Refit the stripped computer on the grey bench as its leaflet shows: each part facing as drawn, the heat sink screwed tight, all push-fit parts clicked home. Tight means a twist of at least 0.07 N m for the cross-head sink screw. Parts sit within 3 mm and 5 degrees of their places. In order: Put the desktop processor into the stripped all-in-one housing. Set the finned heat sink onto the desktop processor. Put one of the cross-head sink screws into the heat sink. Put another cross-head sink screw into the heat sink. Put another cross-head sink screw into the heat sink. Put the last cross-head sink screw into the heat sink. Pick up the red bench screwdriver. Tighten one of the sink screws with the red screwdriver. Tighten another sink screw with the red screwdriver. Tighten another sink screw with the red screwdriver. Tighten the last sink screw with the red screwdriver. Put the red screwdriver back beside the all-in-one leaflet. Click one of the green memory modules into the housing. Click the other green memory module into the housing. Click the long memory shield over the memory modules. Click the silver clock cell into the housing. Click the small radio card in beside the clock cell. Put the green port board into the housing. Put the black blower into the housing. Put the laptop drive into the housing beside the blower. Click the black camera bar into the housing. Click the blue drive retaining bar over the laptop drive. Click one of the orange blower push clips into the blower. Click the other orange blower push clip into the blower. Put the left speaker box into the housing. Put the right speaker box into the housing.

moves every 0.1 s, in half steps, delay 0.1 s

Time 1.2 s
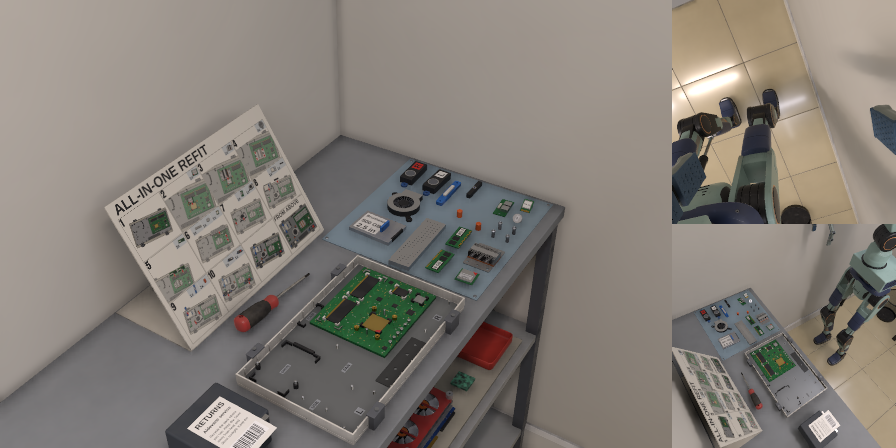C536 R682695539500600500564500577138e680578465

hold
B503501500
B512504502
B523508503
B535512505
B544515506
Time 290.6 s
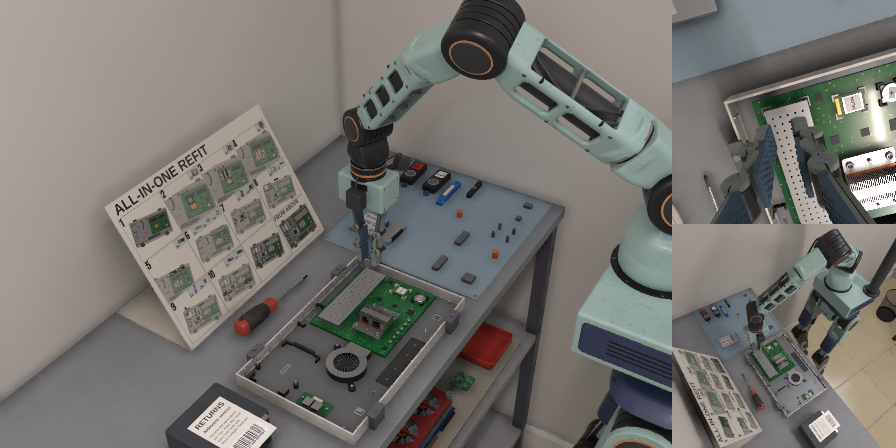C536 R505747566500600499581499441018e541617517

R522500601
R521500600503502500500e501530554
R521500597e503532553
R519502591e507532555
R515510569e507530545
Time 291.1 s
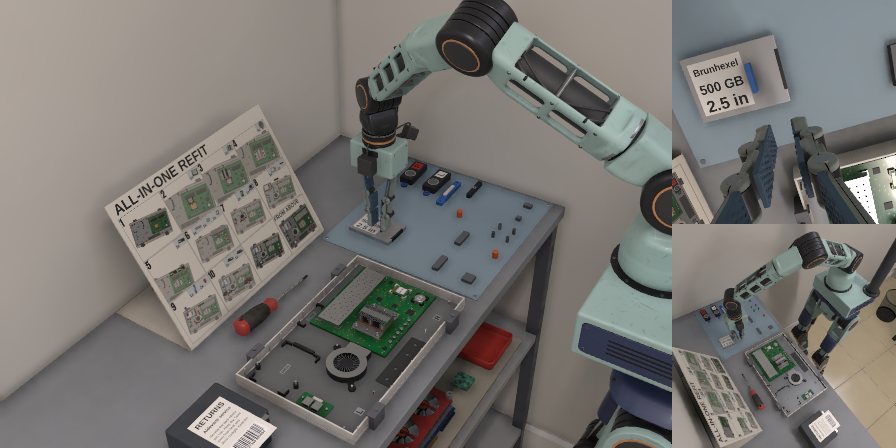C536 R511747594500600500580500441018e542626533

R510518543e503524530
R505512519e501512514
Re500502503
hold
hold
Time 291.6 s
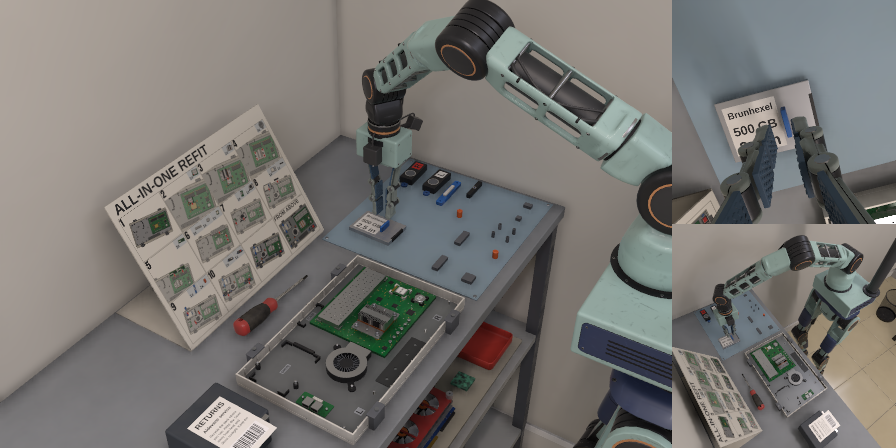C536 R513750602500600500580500441018e543629537

R502520499
R504540499500502500500
R503546500
R500536500
R500522497
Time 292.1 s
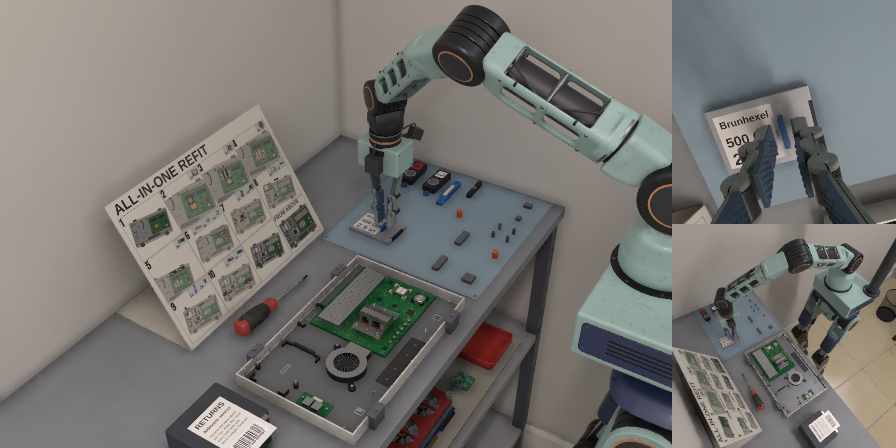C536 R513757602500600500580500440018e541634539

hold
hold
hold
hold
R500500500500500500482
hold
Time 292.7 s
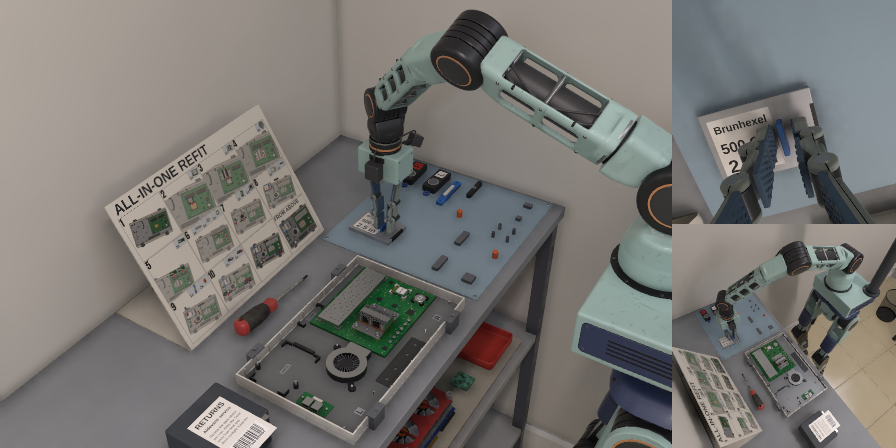C536 R513759602500600500580500440018e541634539

hold
hold
hold
hold
R500482500500498500500
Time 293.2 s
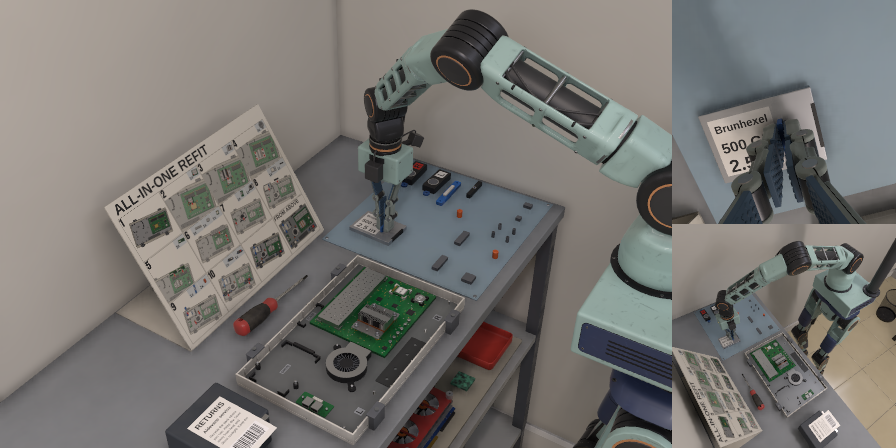C536 R513759602500600500580500440004e541634539

R498452497
R487438477500486500500
R473450445500468500500
R461470419500458500500
R455488408499456498500
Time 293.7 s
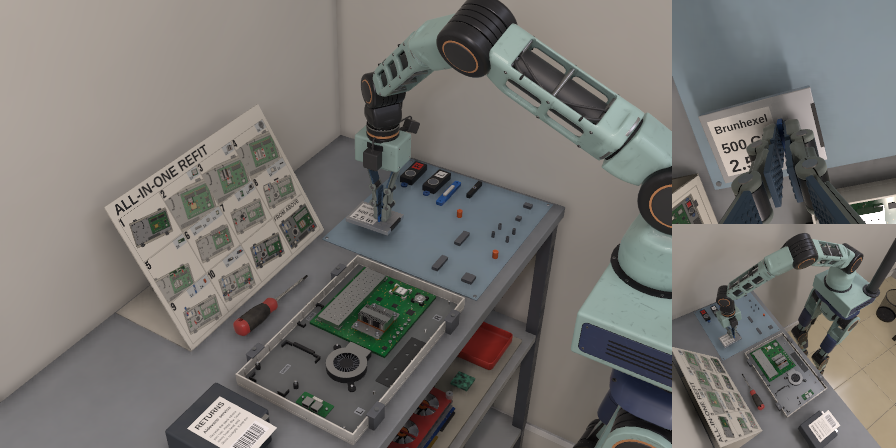C536 R509748594499600500589501454004e543623531

R454498407499454498500
R453500405499454498500
R454498407498456501500
R456500406498454501500
R454500404498454501500
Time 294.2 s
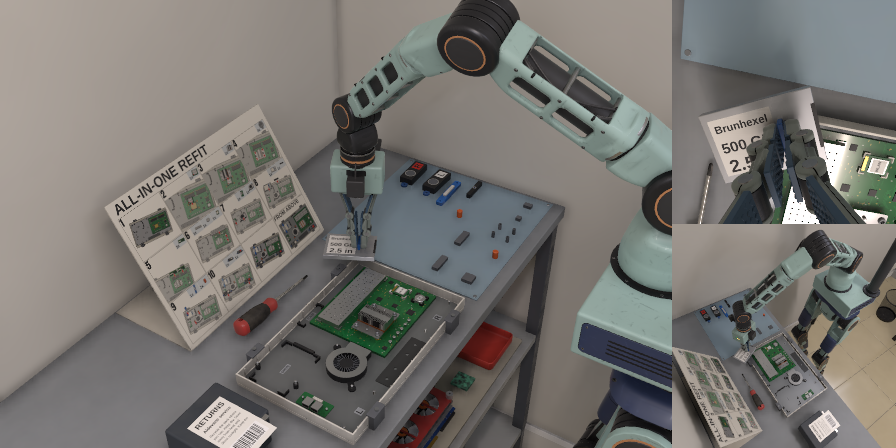C536 R497747568500600500600500495004e541618519

R452500404497454500500
R453498405499454498500e488500451
R454498407500456500500
R454500404498454501500
R456500406498454501500
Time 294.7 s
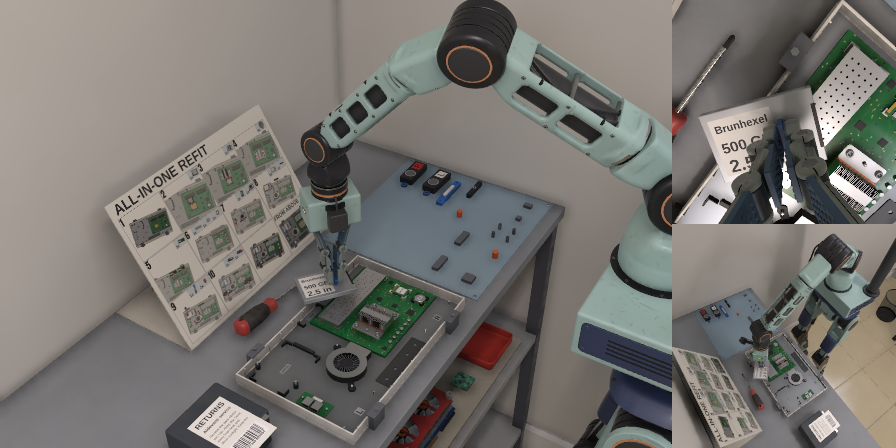C536 R484747542500600499592500538004e538618507

R454500404500454500500
R453500405500454500500
R454502407498456501500
R457504414498458501500
R467514430498466501500
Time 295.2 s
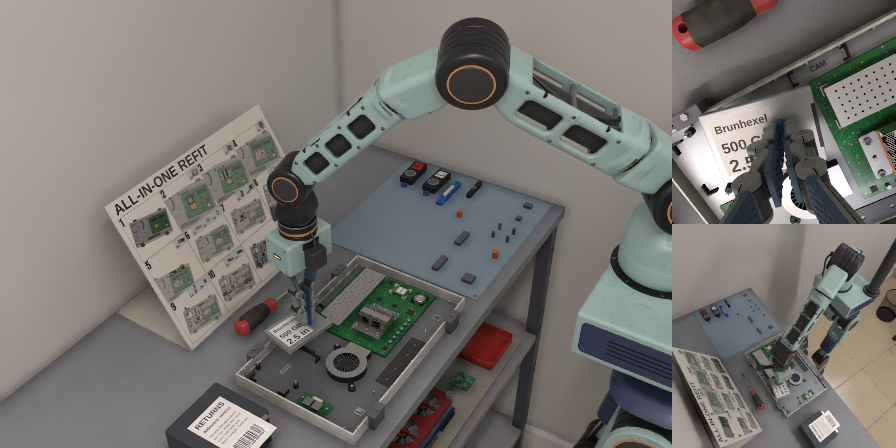C536 R472747516500600499568500573004e535621497

R480530457500480500500
R491530482498492501500
hold
hold
hold
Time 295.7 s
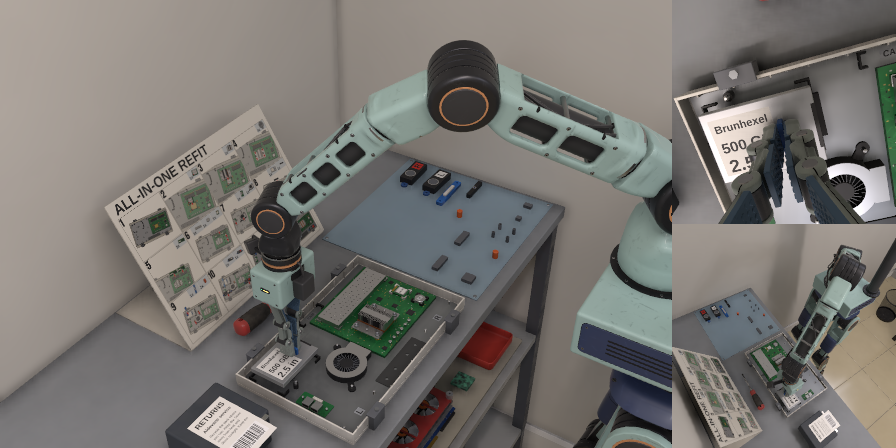C536 R468753508501600499557501582004e533625495

R500500500
hold
R499502498503500500500
R499508498
R499516498
R500520503
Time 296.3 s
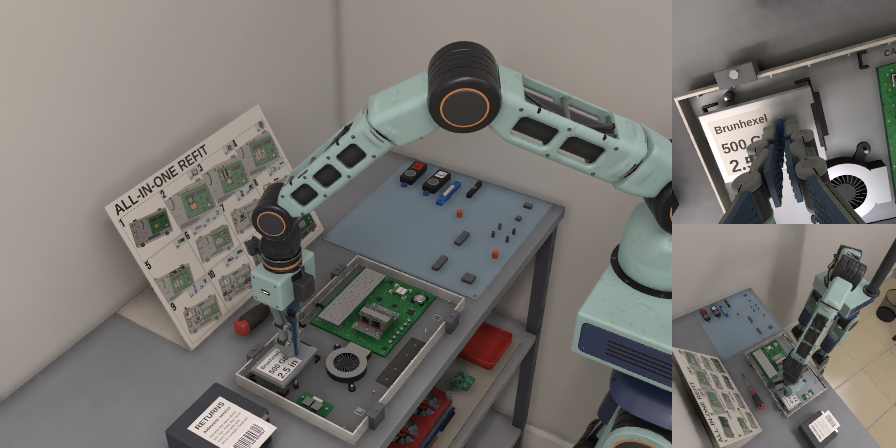C536 R468754508500600500557500582004e532627494

R500520503
R500516500
hold
hold
R500506500500500500540
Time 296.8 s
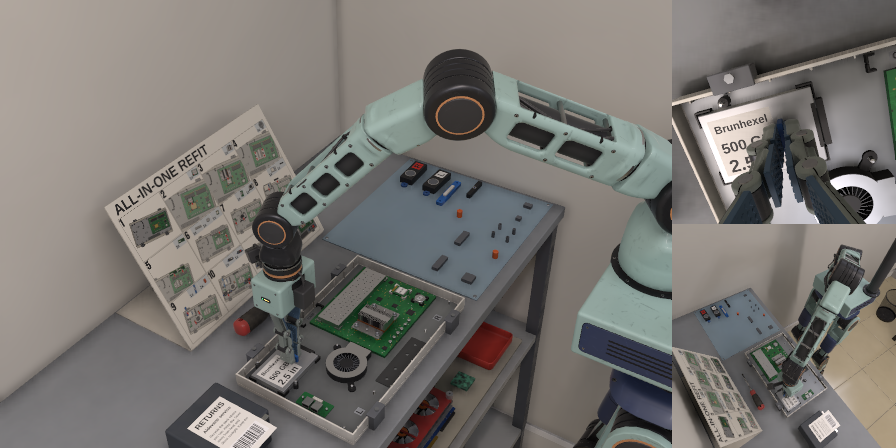C536 R468757508500600500557500582004e531629495

R500506500500500500540
R500504500500500500540
R502504499500500500540
R502506499500500500540
hold
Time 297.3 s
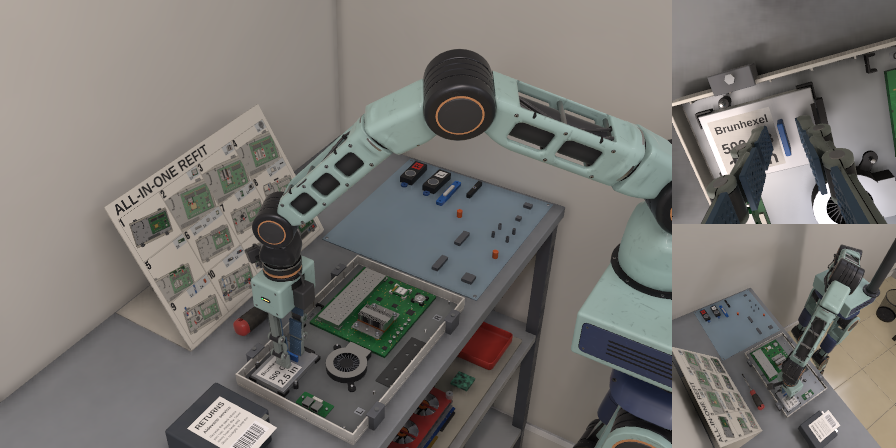C536 R468757508500600500557500582046e531629495

hold
R500502500
R502484503
R505452506
R521440527
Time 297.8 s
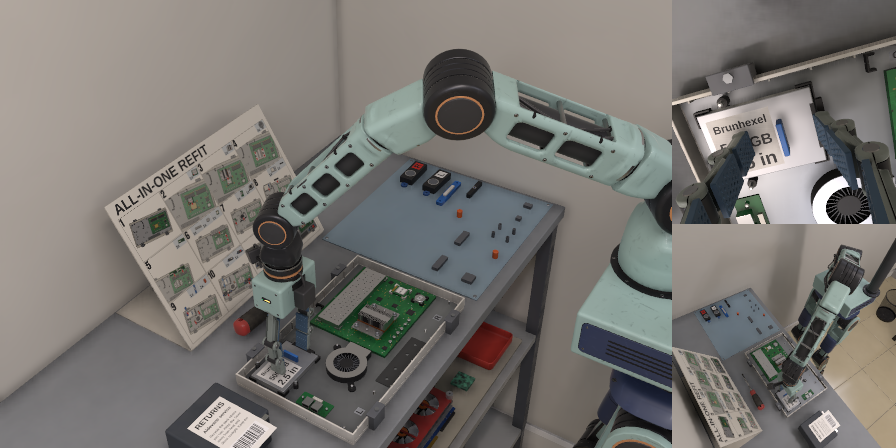C536 R468755508500600500557500582066e533625495

R545456556502500499500
R561480580
R567492587500500497500
R567498587
R567500587503500498500
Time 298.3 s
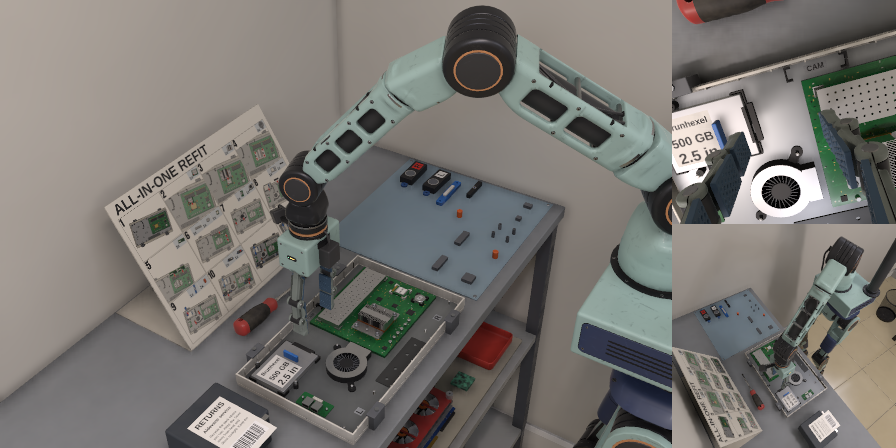C536 R482747526501600500557499582066e540615505

R567500587
R570500588
R567500587502500499500e520488540
R567500587503500498500e519492538
R567500585
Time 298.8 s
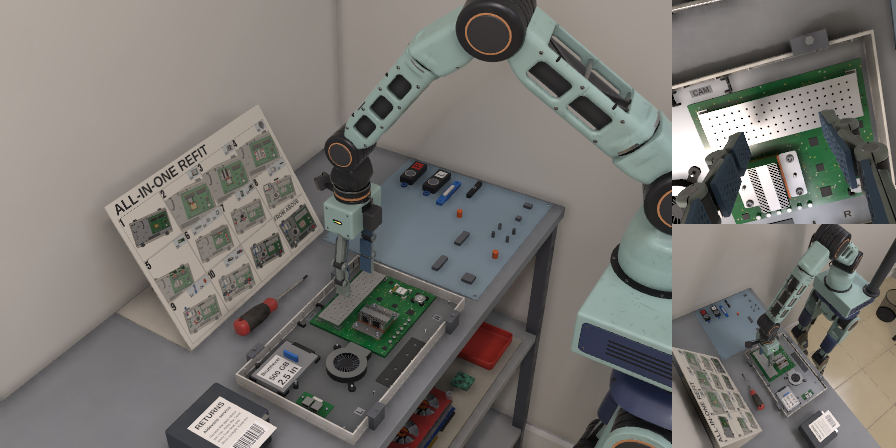C536 R501747550501600502557497582066e547610518

R570500588503500498500
R568500586
R565500586
R567500587502500499500
R567500587503500498500
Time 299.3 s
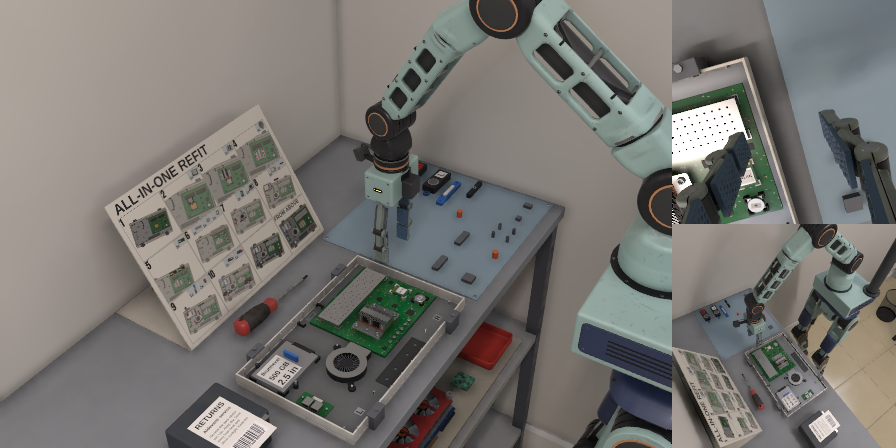C536 R519747574502600504557496582066e555609532

R565500586
R568500586
R568500586502500499500
R570500588503500498500
R567500585503500498500
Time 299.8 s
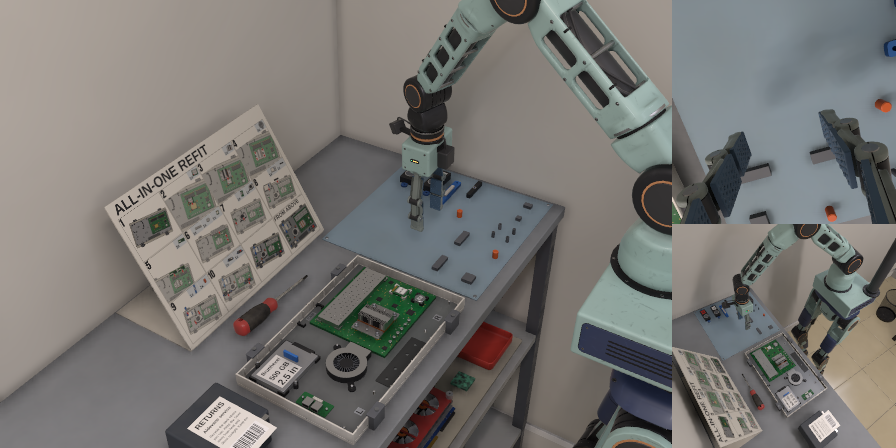C536 R538747598503600505556494582066e564611546

R565500586
R567500587
R568500586503500498500
R567502585
R562504581
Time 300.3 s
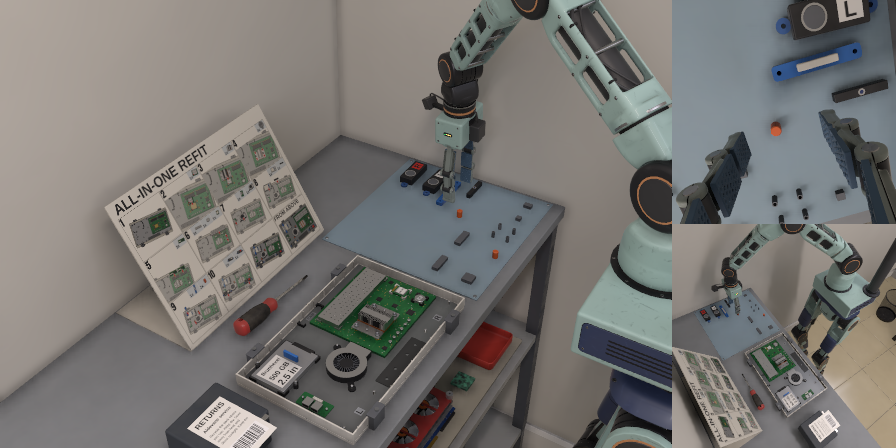C536 R556747622505600507556492582066e574618559

R550516565503500500500
R531532537
R512532516
R502516506
hold
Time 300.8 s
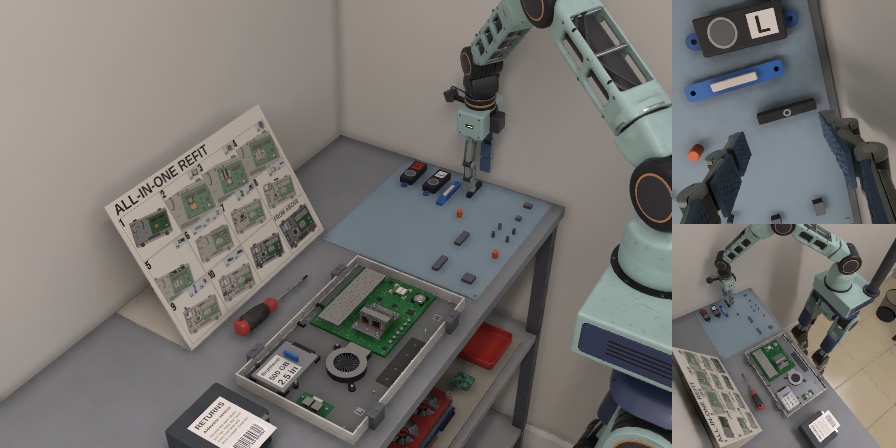C536 R565753634505600507556491582066e578624566

hold
hold
R499516506502502499500
R500532513
R500536510
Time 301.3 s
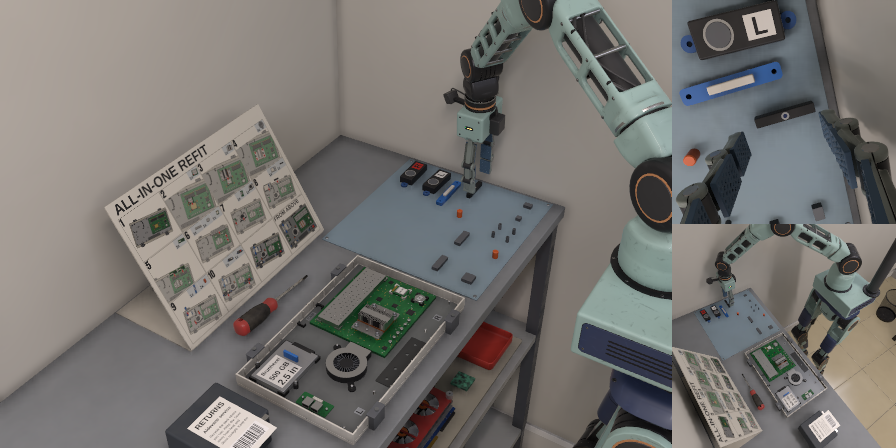C536 R565755635506600508557490582066e577627567

R499530506
R499516498497500502500
R496504495495500504500
R496498495494500505500e505502504
R495498494494500505500
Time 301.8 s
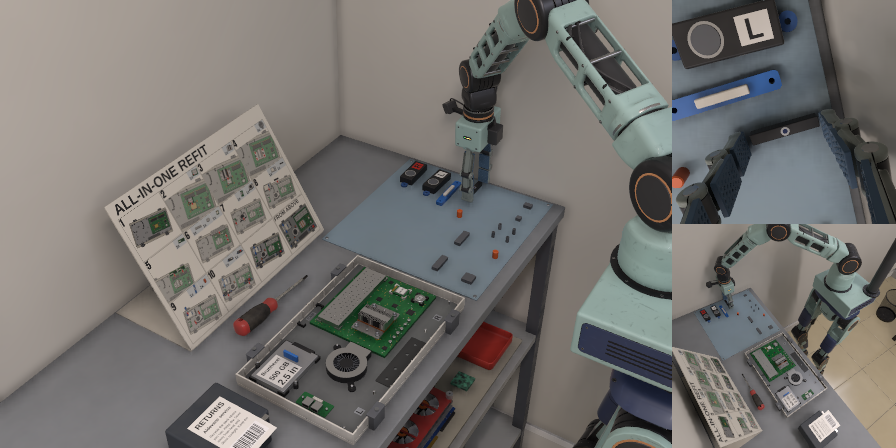C536 R565760635504600506557493582066e578631570

R495498494494500505500
R496498495494500505500
R500498497495500504500
hold
hold
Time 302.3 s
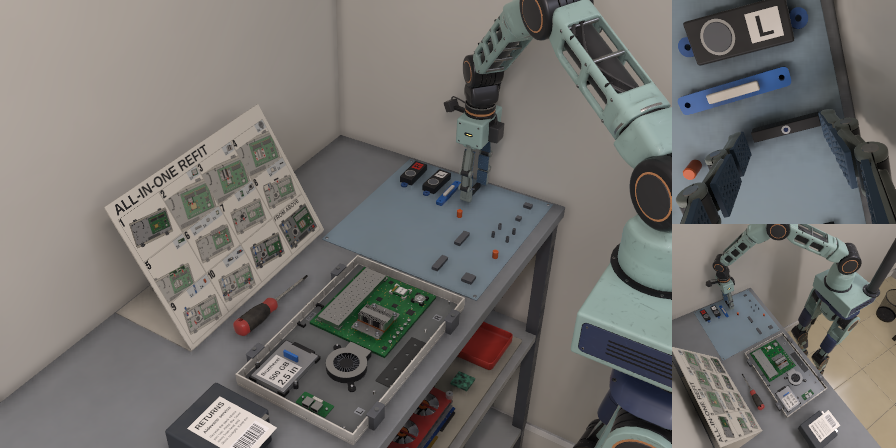C536 R564760634500600500557500582066e580631571

hold
R500500500500500500481
hold
R500502500
hold
R500496500
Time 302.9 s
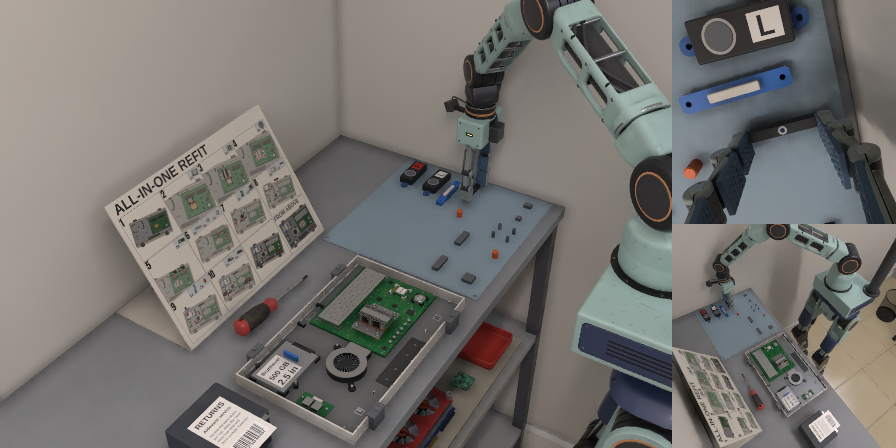C536 R564760634500600500557500582059e580631571

R499468498
R492440493
R470440467
R448460442
R431480427
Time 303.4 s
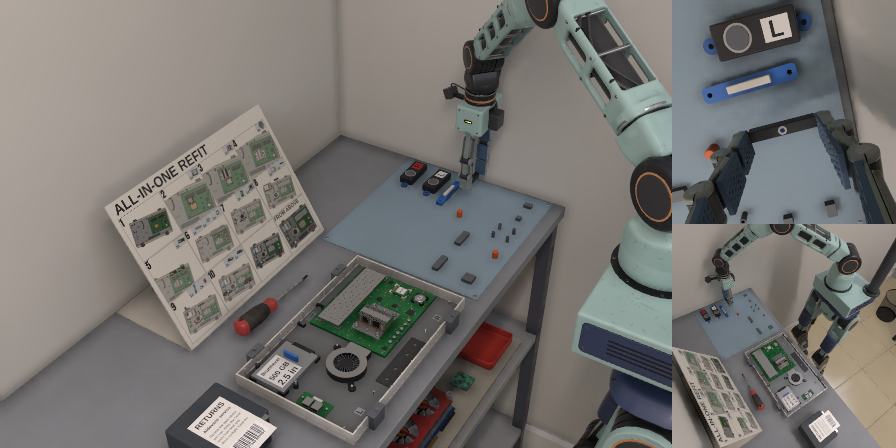C536 R560749629500600501557500582059e578621564

R428492419
R428498419
R428500419
R427500420
R427500420
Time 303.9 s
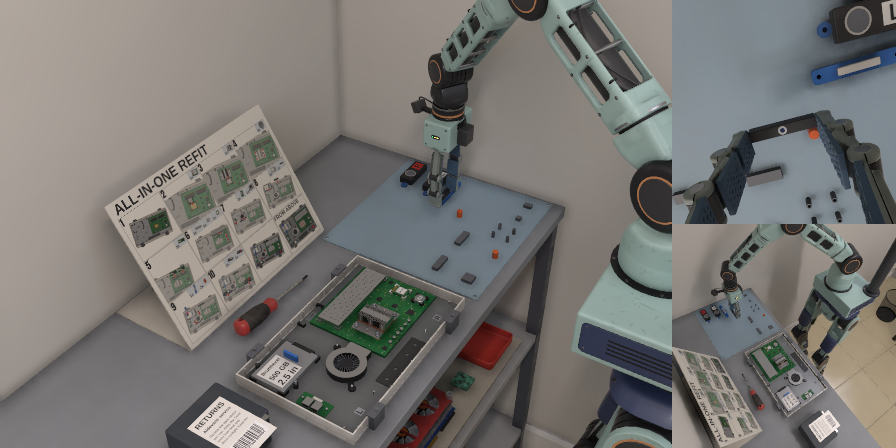C536 R541747607500600501557499582059e567614551

R428500419
R429500421
R427500420
R428500419
R428500419
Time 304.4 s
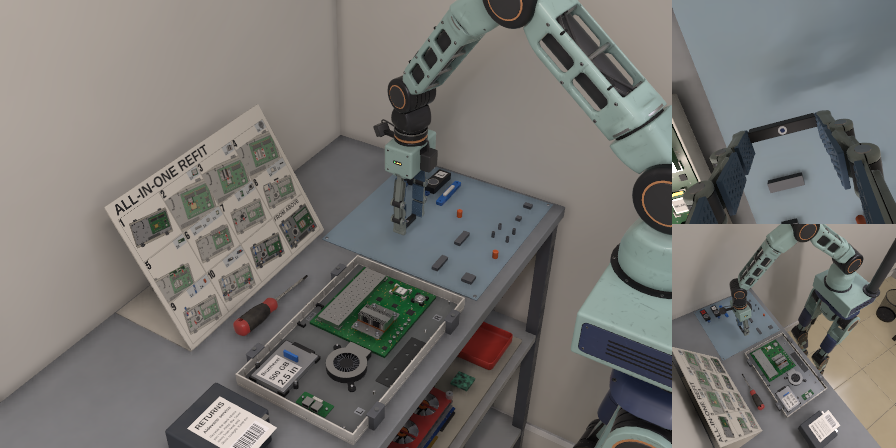C536 R521747585500600501557499582059e556612538

R429500421
R428500419
R425500419
R425500419
R428500419498500501500
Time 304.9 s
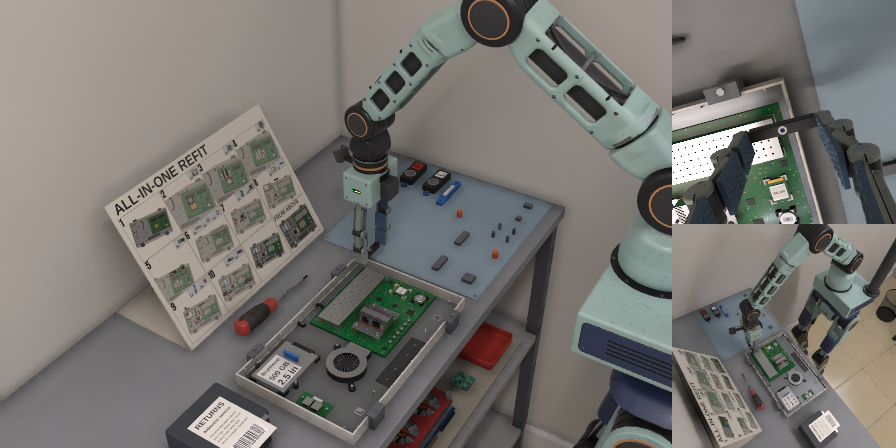C536 R501747563501600501557499582059e547614525

R431500419
R428500419
R431504422
R435508429e469528453
R455520451
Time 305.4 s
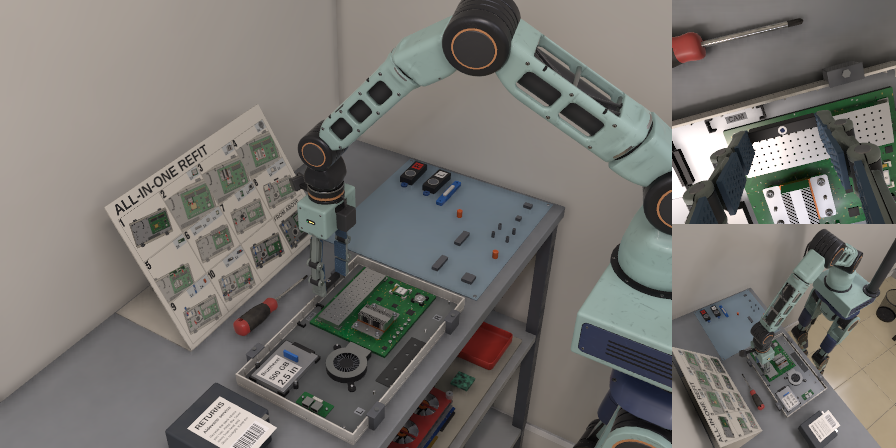C536 R482748541501600500557500582059e538619512

R477532473
R491524492
hold
hold
hold
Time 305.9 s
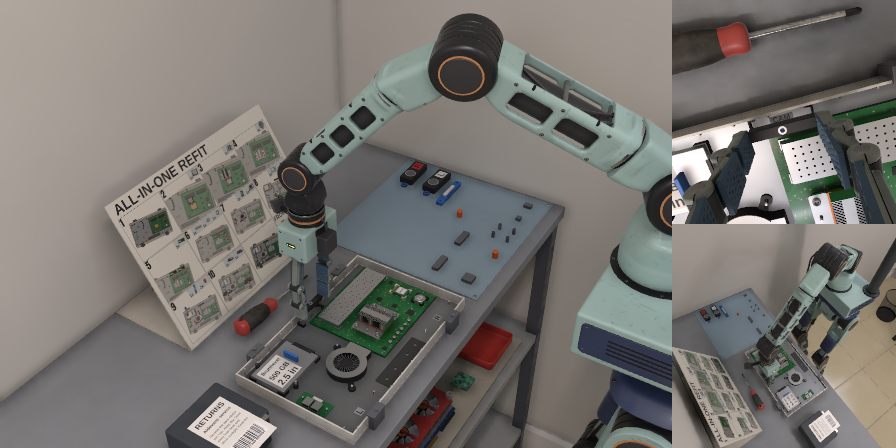C536 R477752536500600500557500582059e536623511

R497502500
R497504500
R499514498
R500522500500498500500
R498524501
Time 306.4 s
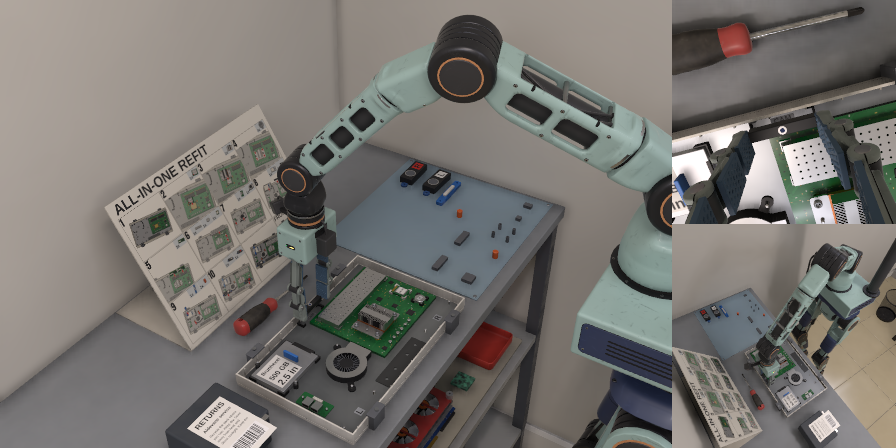C536 R477755536500600500557500582059e535625511

R498520501
hold
R500510500
hold
hold
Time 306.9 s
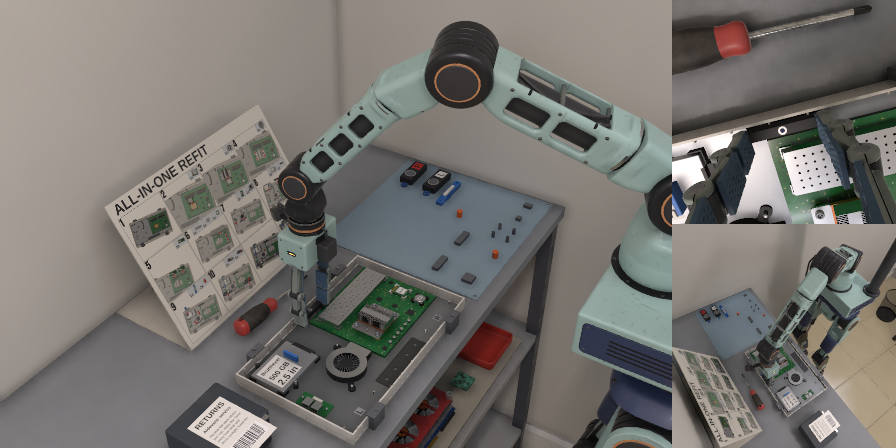C536 R477757536500600500557500583059e534626511

R501508502
R502504503
R501504504
R497504502
R496500501
R494500499
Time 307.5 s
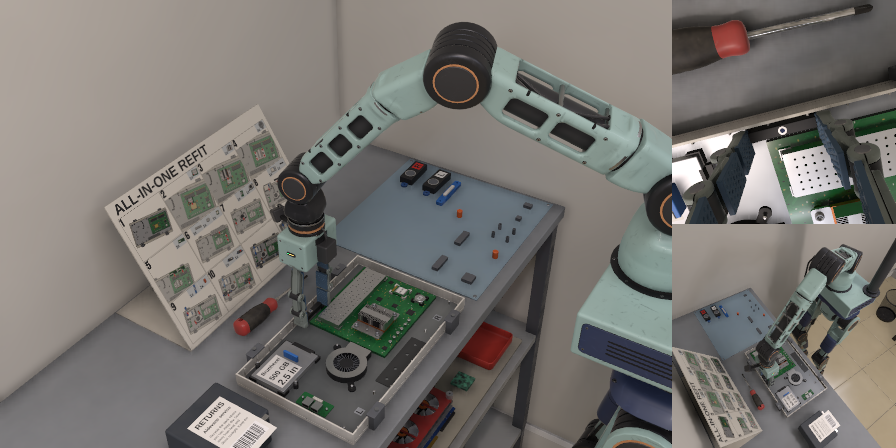C536 R477757536501600500557500582059e534627511

R496500498
R498500497
R500498497
R503500498
hold
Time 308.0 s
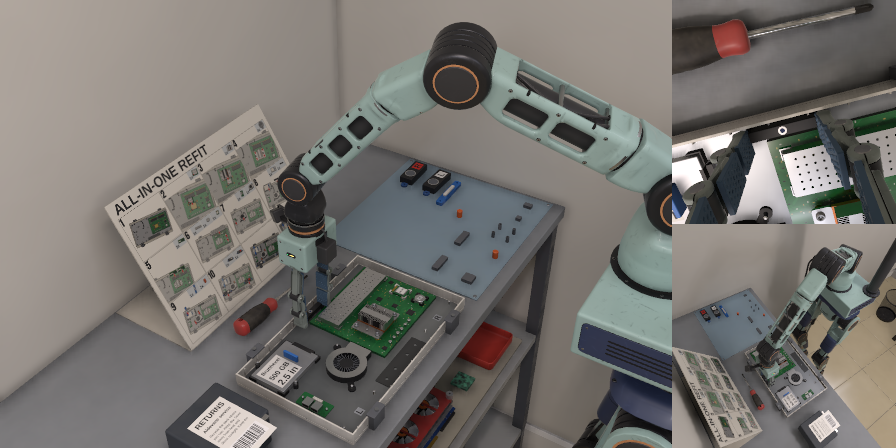C536 R477757536500600500557500582059e534626511

R503500500
R501502502
R498502501
R498502501
hold
hold
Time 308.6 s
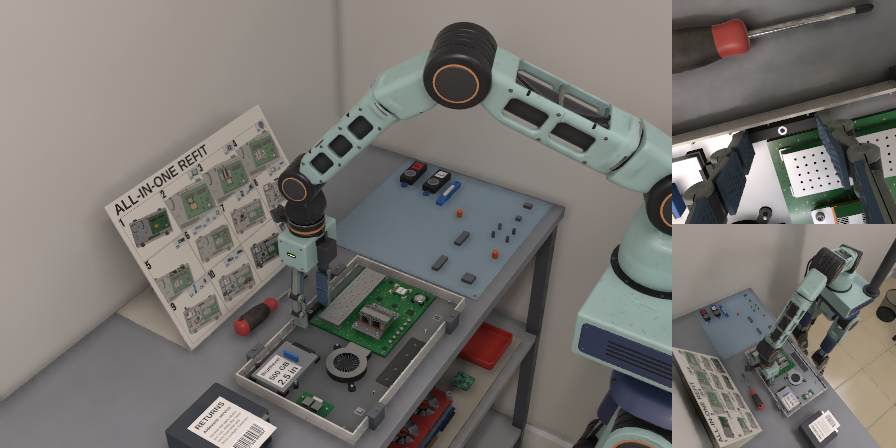C536 R477758536500600500557500583059e534627511

R500508500
R500512500
R500518500
R500526500
hold
hold
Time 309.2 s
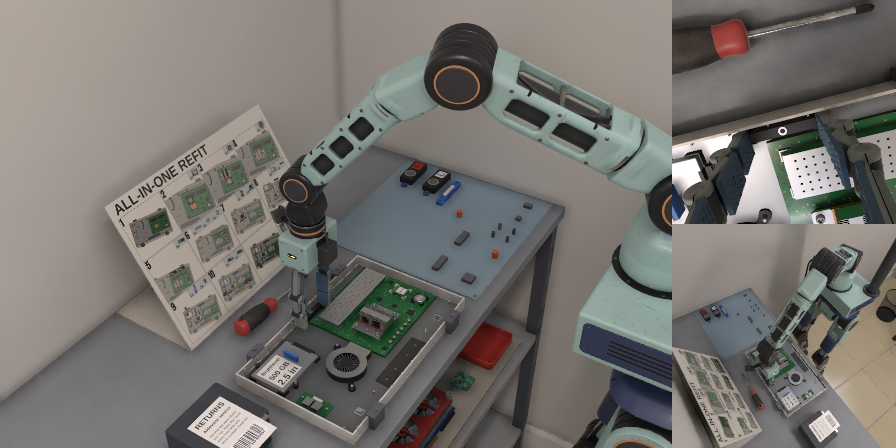C536 R477758536500600500557500582059e534627512

R500512500
R500504500
R500498500
R500492500
hold
